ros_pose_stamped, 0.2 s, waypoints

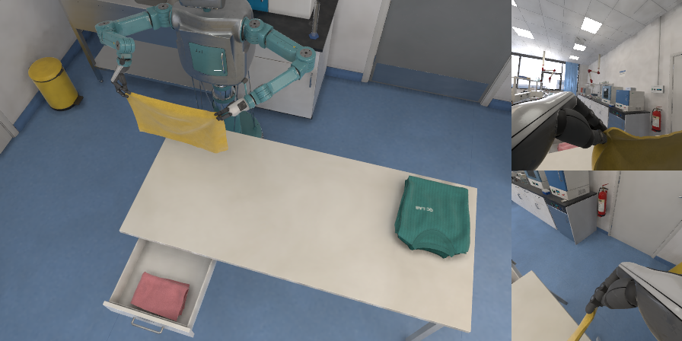R 547 -234 1192, 38 50 -78, 28 -86 -42, 0, tips 1 59 118, 19 31 117, 11 59 128. L 551 213 1194, 24 -82 -53, -90 1 -43, 0, tips 13 -39 125, 22 -49 125, 3 -50 126. Base. Camera 1636 763 2678, -49 -18 -85, -29 96 -3
right_pose: {position: {x: 0.5474, y: -0.2338, z: 1.1922}, orientation: {x: -0.939, y: -0.091, z: -0.224, w: 0.244}}
right_gripper: {position: 0.0000}
right_thumb: {thumb_x: 0.0012, thumb_y: 0.0589, thumb_z: 0.1180}
right_index: {index_x: 0.0189, index_y: 0.0310, index_z: 0.1166}
right_middle: {middle_x: 0.0109, middle_y: 0.0586, middle_z: 0.1282}
left_pose: {position: {x: 0.5513, y: 0.2129, z: 1.1936}, orientation: {x: 0.538, y: -0.688, z: 0.452, w: 0.182}}
left_gripper: {position: 0.0000}
left_thumb: {thumb_x: 0.0127, thumb_y: -0.0385, thumb_z: 0.1253}
left_index: {index_x: 0.0216, index_y: -0.0493, index_z: 0.1254}
left_middle: {middle_x: 0.0031, middle_y: -0.0499, middle_z: 0.1263}
base: {forward: 0.0000, left: 0.0000, turn_left: 0.000}

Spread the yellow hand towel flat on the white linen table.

right_pose: {position: {x: 0.5491, y: -0.2291, z: 1.1922}, orientation: {x: -0.940, y: -0.091, z: -0.223, w: 0.242}}
right_thumb: {thumb_x: 0.0183, thumb_y: 0.0808, thumb_z: 0.1071}
right_index: {index_x: 0.0181, index_y: 0.0276, index_z: 0.1143}
right_middle: {middle_x: 0.0046, middle_y: 0.0387, middle_z: 0.1179}
left_pose: {position: {x: 0.5530, y: 0.2177, z: 1.1918}, orientation: {x: 0.538, y: -0.687, z: 0.453, w: 0.184}}
left_thumb: {thumb_x: 0.0195, thumb_y: -0.0777, thumb_z: 0.1055}
left_index: {index_x: 0.0178, index_y: -0.0249, index_z: 0.1127}
left_middle: {middle_x: 0.0050, middle_y: -0.0368, middle_z: 0.1183}
base: {forward: 0.0132, left: 0.0394, turn_left: -0.003}
